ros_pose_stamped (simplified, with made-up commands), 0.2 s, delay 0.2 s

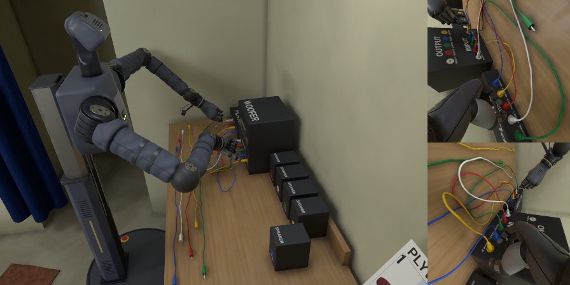R 565 -1 101, 72 -12 -69, 5 99 -12, 22, tips 15 21 124, 15 73 125, 6 43 74, -10 40 66, -22 39 60. L 557 414 82, 65 39 -65, -34 92 21, 6, tips 15 -32 124, 15 -61 125, 6 -44 74, -10 -40 66, -21 -39 59. Base. Camera 335 -1157 915, 10 84 -53, 98 -16 -7
right_pose: {position: {x: 0.5650, y: -0.0008, z: 0.1013}, orientation: {x: -0.001, y: 0.918, z: -0.064, w: 0.391}}
right_gripper: {position: 0.0224}
right_thumb: {thumb_x: 0.0152, thumb_y: 0.0206, thumb_z: 0.1244}
right_index: {index_x: 0.0150, index_y: 0.0730, index_z: 0.1254}
right_middle: {middle_x: 0.0063, middle_y: 0.0431, middle_z: 0.0742}
right_ring: {ring_x: -0.0098, ring_y: 0.0399, ring_z: 0.0661}
right_little: {little_x: -0.0215, little_y: 0.0389, little_z: 0.0596}
left_pose: {position: {x: 0.5575, y: 0.4142, z: 0.0818}, orientation: {x: -0.118, y: 0.901, z: 0.165, w: 0.384}}
left_gripper: {position: 0.0060}
left_thumb: {thumb_x: 0.0150, thumb_y: -0.0316, thumb_z: 0.1242}
left_index: {index_x: 0.0154, index_y: -0.0613, index_z: 0.1250}
left_middle: {middle_x: 0.0063, middle_y: -0.0439, middle_z: 0.0741}
left_ring: {ring_x: -0.0097, ring_y: -0.0404, ring_z: 0.0657}
left_little: {little_x: -0.0214, little_y: -0.0393, little_z: 0.0593}
base: {forward: 0.0000, left: 0.0000, turn_left: 0.000}

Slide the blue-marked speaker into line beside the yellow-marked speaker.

right_pose: {position: {x: 0.5537, y: -0.1032, z: 0.0929}, orientation: {x: -0.009, y: 0.916, z: -0.090, w: 0.391}}
right_gripper: {position: 0.0227}
right_thumb: {thumb_x: 0.0153, thumb_y: 0.0204, thumb_z: 0.1244}
right_index: {index_x: 0.0149, index_y: 0.0736, index_z: 0.1254}
right_middle: {middle_x: 0.0063, middle_y: 0.0431, middle_z: 0.0743}
right_ring: {ring_x: -0.0098, ring_y: 0.0399, ring_z: 0.0659}
right_little: {little_x: -0.0213, little_y: 0.0389, little_z: 0.0597}
left_pose: {position: {x: 0.5295, y: 0.3901, z: 0.0815}, orientation: {x: -0.224, y: 0.881, z: 0.184, w: 0.375}}
left_gripper: {position: 0.0066}
left_thumb: {thumb_x: 0.0151, thumb_y: -0.0312, thumb_z: 0.1243}
left_index: {index_x: 0.0149, index_y: -0.0619, index_z: 0.1251}
left_middle: {middle_x: 0.0062, middle_y: -0.0440, middle_z: 0.0741}
left_ring: {ring_x: -0.0098, ring_y: -0.0406, ring_z: 0.0659}
left_little: {little_x: -0.0215, little_y: -0.0391, little_z: 0.0598}
base: {forward: 0.0002, left: 0.0000, turn_left: -0.001}
